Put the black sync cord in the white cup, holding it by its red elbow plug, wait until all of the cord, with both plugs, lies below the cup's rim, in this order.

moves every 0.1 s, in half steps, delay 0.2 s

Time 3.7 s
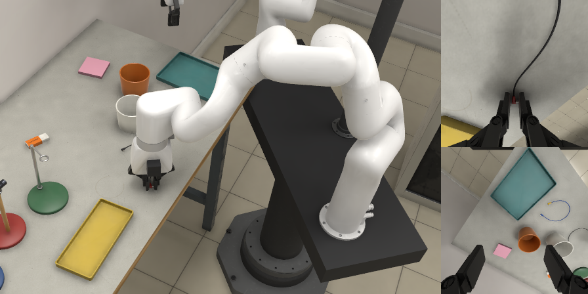C547 R489745604500600500527500404089e570682674 L486797491500600500598500519010e579687501

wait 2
L497494501
L494484501
L492470509502500501500
L493460519502500504500
L493452529
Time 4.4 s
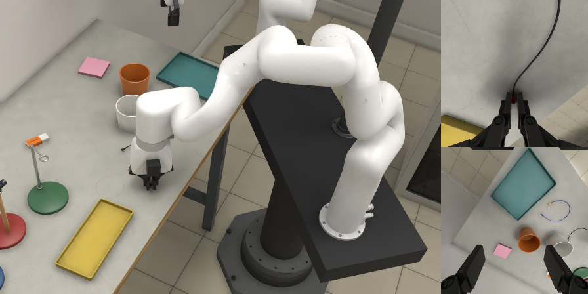C547 R489745604500600500527500404089e570682674 L485796491500600500598500519010e580686500

L491442537501500506500
L485430543503500507500
L479422544505500508500
L472418541505500508500
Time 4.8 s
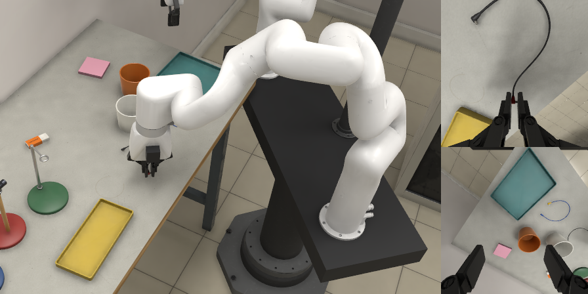C547 R489745604500600500527500404089e570682674 L484786497496600501598503519010e585683499

L468422536504502509500
L462420530504502509500e507498504
L461420520504500509500e502500504
L459418512505500510500e499500502
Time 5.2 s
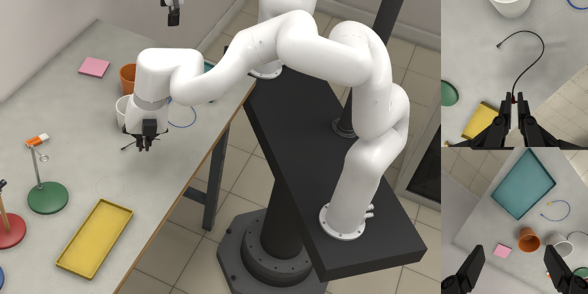C547 R489745604500600500527500404089e570682674 L478770505490599504598509518010e588682498

L461418506504500512500
L461420501506500513500
L464420501506500513500
L466420497506500513500
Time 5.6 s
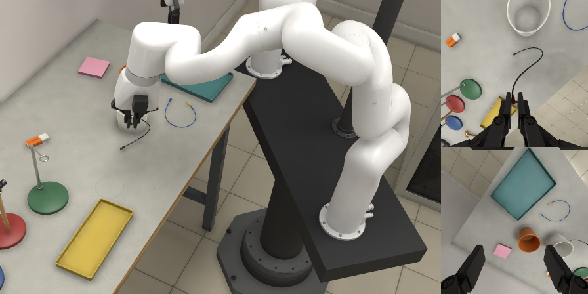C547 R489745604500600500527500404089e570682674 L470753508482598507597516519010e587682498

L470418502506500513500
L475420506506500513500
L481422512506500513500
L487428518504500512500
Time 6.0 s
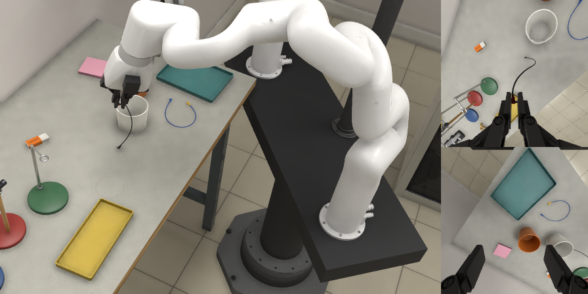C547 R489745604500600500527500404089e570682674 L464737508474596511595524520010e587682496

L493436529505500510500
L502448542504500509500
L511456550502500508500
L517468558501502506500
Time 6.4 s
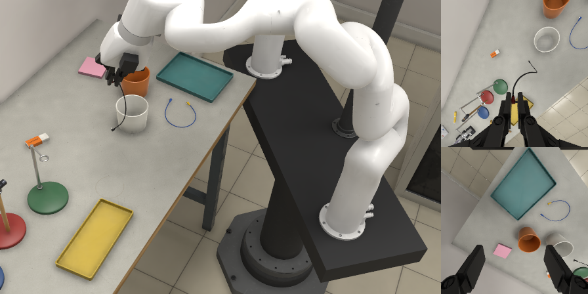C547 R489745604500600500527500404089e570682674 L462723512466593515593530521010e589681496

L521476561502502504500
L523488557
L522494554
L519500548
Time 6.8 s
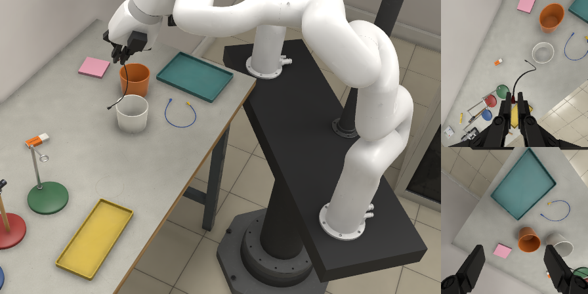C547 R489745604500600500527500404089e570682674 L465717523463591516592534521010e593680496

L514502535
L508500517
hold
hold
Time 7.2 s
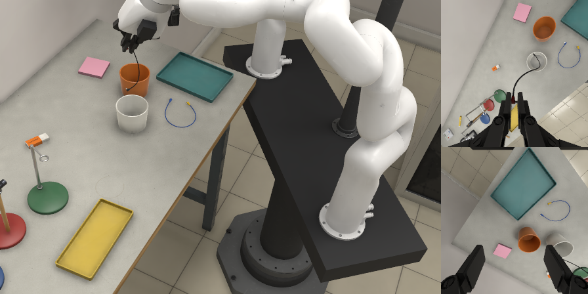C547 R489745604500600500527500404089e570682674 L469717532463591516592534521010e594679496

hold
hold
hold
hold
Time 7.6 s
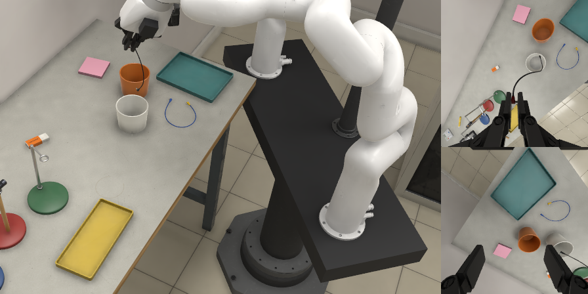C547 R489745604500600500527500404089e570682674 L469717532463591516592534520010e594679496

hold
hold
hold
hold
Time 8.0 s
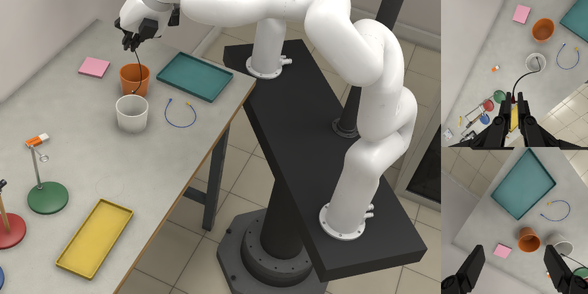C547 R489745604500600500527500404089e570682674 L469717532463591516592534521010e594679496

hold
hold
hold
hold
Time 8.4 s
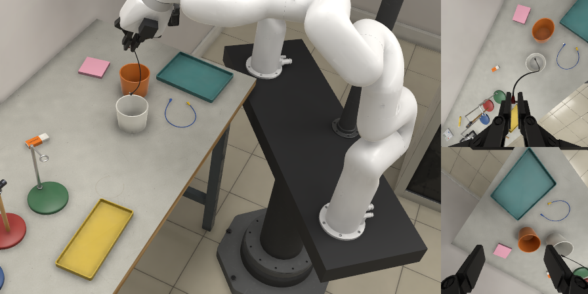C547 R489745604500600500527500404089e570682674 L469717532463591516592534521010e594679496

hold
hold
hold
hold
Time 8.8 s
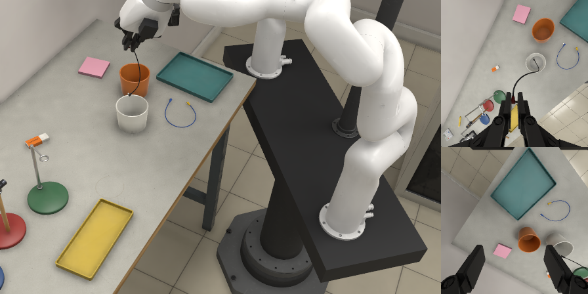C547 R489745604500600500527500404089e570682674 L469717532463591516592534521010e594679496

hold
hold
hold
hold
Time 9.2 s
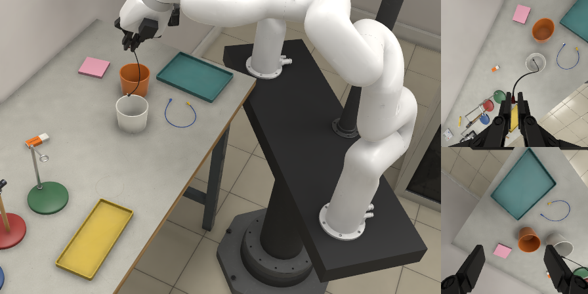C547 R489745604500600500527500404089e570682674 L469717532463591516592534521010e594679496

hold
L499510497498498499500
L496524495498498496500
L494548491498498492500
L492562490498498489500e483510520
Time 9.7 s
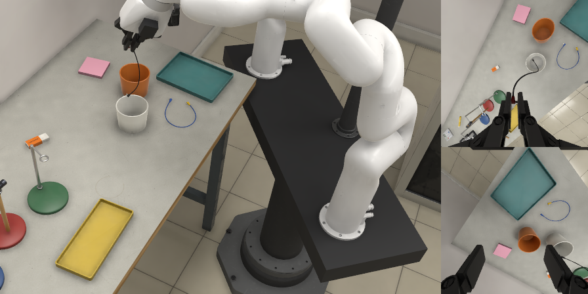C547 R489745604500600500527500404089e570682674 L469718532463592516592533521010e594679496

L495572490496498488500
L496574495494498487500
L496572495494498487500
L499572497495496485500
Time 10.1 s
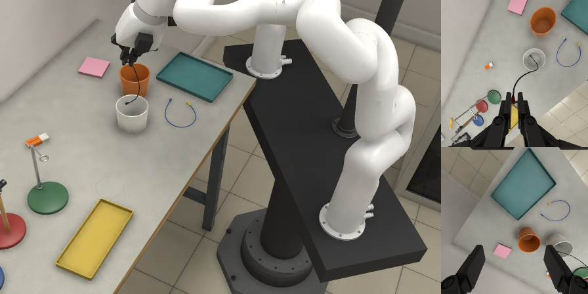C547 R489745604500600500527500404089e570682674 L468730530470595513594527521010e590681500

L504566505499486487500
L506558509501472487500
L511558516505454484500
L516558524508438484500
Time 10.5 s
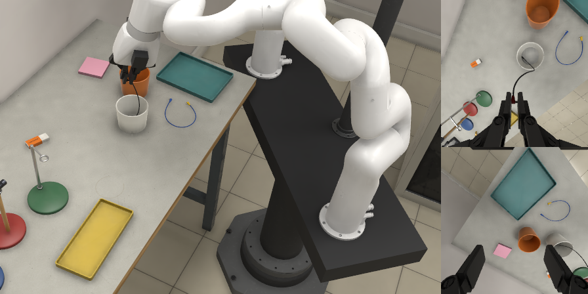C547 R489745604500600500527500404089e570682674 L468744530478597509594519527010e586684504

L518556528510420485500
L518556531510408485500e495518537
L519552533507404485500
L520546532506404487500
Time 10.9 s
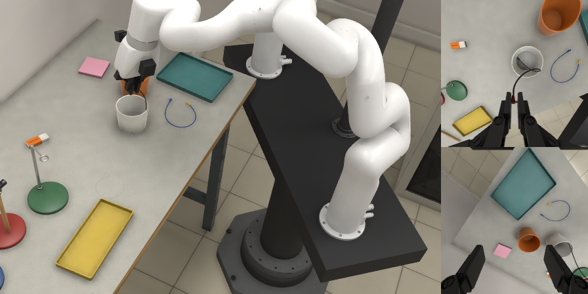C547 R489745604500600500527500404089e570682674 L471756534486599506573506568010e584687509

L518540528505406489500
L519536526506410490500
L515530529505418492500
L509524523502424494500e500518531
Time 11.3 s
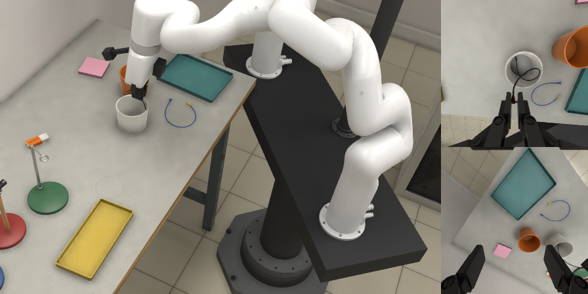C547 R489745604500600500527500404089e570682674 L475765541492600503516498599010e583691516

L502522523502428494500e496522533
L499520523502430494500
R500500500 L493516519502430497500
L489516514502430497500
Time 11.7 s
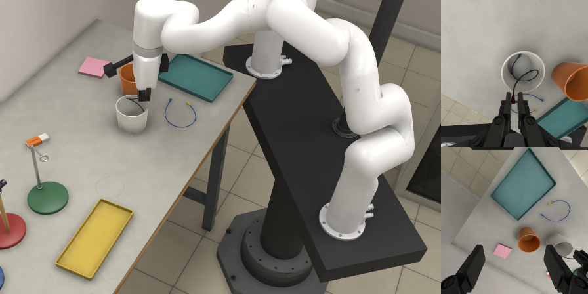C547 R489745604500600500527500404089e570682674 L477770546495600502465497593010e583695521

L488516511502432497500
L485518505500434496500
L486518496500438496500
L486518491499440497500
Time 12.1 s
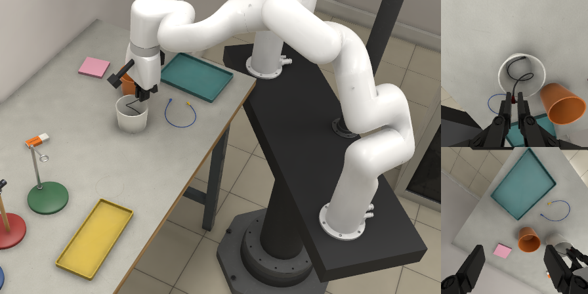C547 R489745604500600500527500404089e570682674 L475773548497600501425497566010e579699525

L486522484499440497500
L486524484499442497500e484526514
L486530484501442498500
L490532489500440500500
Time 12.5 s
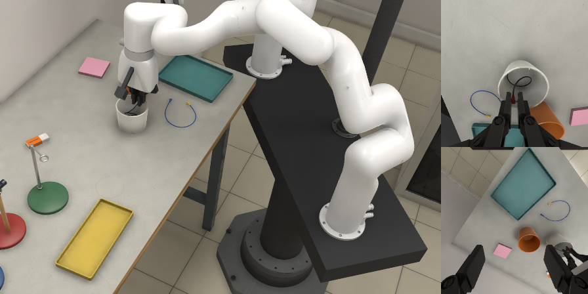C547 R489745604500600500527500404089e570682674 L472777546499600500404499529010e576704527

L493532493500438500500
L495534497500440500500
L493530503500446500500
L494530506500450500500
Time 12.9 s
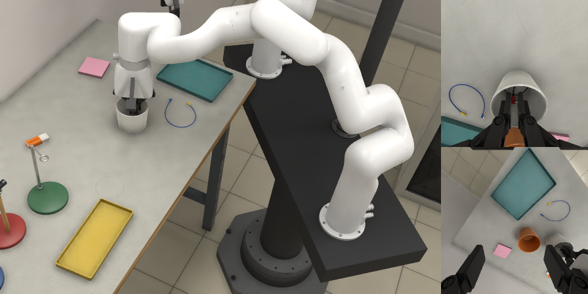C547 R489745604500600500527500404089e570682674 L470783544500600500401500488010e574708529

L494526510500456500500
L495522508500464500500
L495516508500474500500
L497512505500482500500
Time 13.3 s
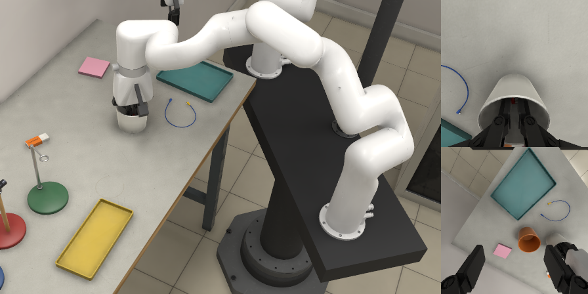C547 R489745604500600500528500404089e570682674 L469789546500600500410500456010e573712531

hold
L499502502
hold
hold
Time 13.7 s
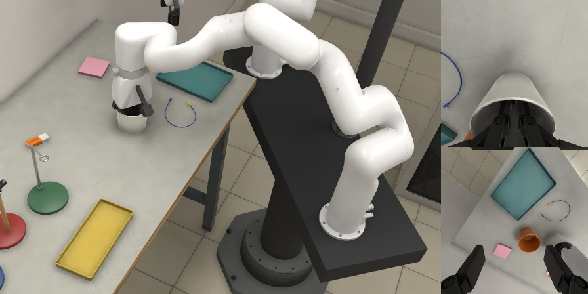C547 R489745604500600500527500404089e570682674 L468791547500600500416500446010e572713531

hold
L502500501500500500516
hold
hold
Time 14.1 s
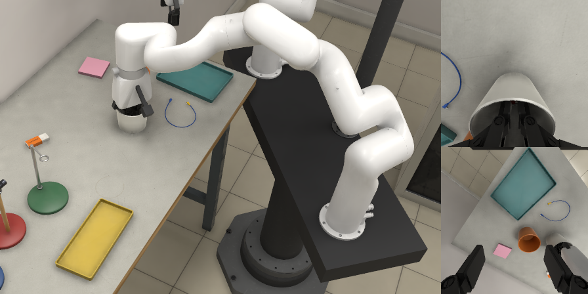C547 R489745604500600500527500404089e570682674 L468791547500600500415500447010e572713531

hold
L500498500
L500488500
L500474500
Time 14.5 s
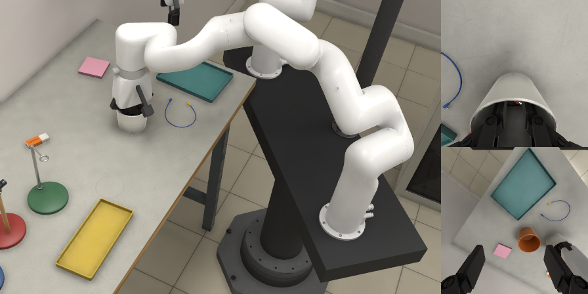C547 R489745604500600500527500404089e570682674 L468791547500600500416500446026e572713532

L497454501
L498438499e504488493
L498420499
L500404500
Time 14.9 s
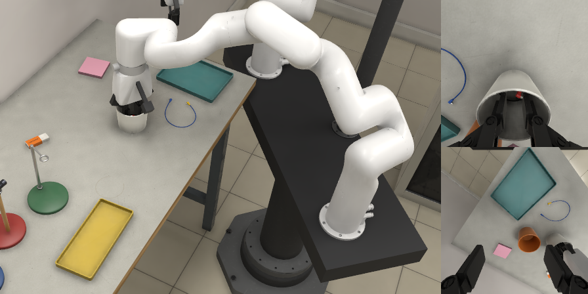C547 R489745604500600500528500404089e570682674 L468785547500600500415500447026e573711530

L500396500
L499394497
L500410500
L502428501
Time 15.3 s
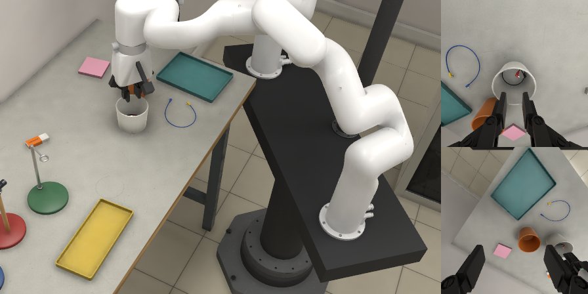C547 R489745604500600500527500404089e570682674 L468766547500600500416500447026e572707526

L502458501
hold
hold
hold
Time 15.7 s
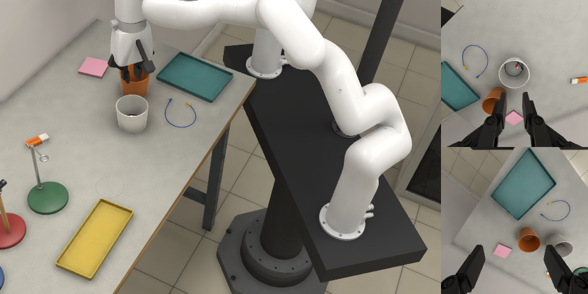C547 R489745604500600500528500404089e570682674 L468753547500600500416500446026e570706523

hold
hold
hold
hold
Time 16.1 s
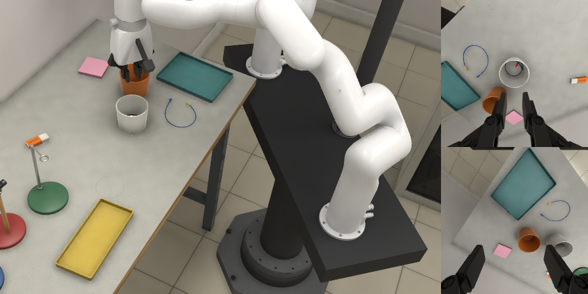C547 R489745604500600500528500404089e570682674 L468753547500600500416500447026e570706523

hold
hold
hold
hold
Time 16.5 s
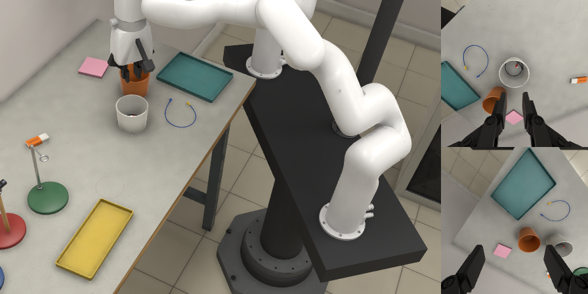C547 R489745604500600500528500404089e570682674 L468753547500600500415500447026e570706523

hold
hold
hold
hold
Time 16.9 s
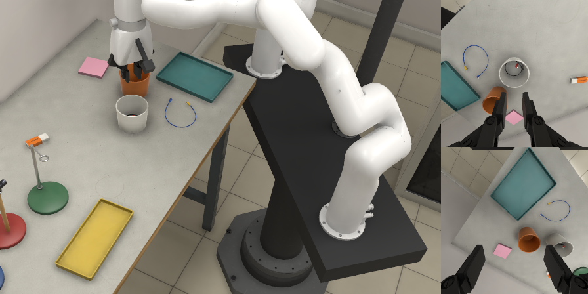C547 R489745604500600500528500404089e570682674 L468753547500600500415500447026e570706523

hold
hold
hold
hold
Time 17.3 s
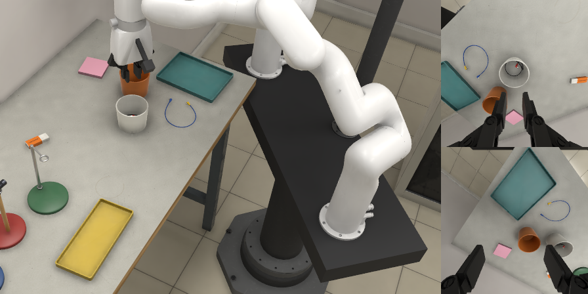C547 R489745604500600500528500404089e570682674 L468753547500600500416500447026e570706523

done
